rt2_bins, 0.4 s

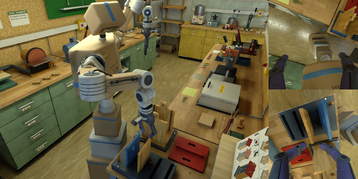R 328 -409 183, 7 9 -99, -75 66 1, 34, tips 0 -25 146, 0 25 146. L 272 128 427, 0 0 -100, 0 -100 0, 126, tips 0 75 146, 0 -74 147. Base. Camera 353 -1064 813, -12 85 -51, 99 14 1

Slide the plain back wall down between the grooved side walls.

0 123 101 119 127 131 182 187 128 128 128 128 128 128 128 128 128 128 128 128 0 128 128 128 128 128 128 128 128 128
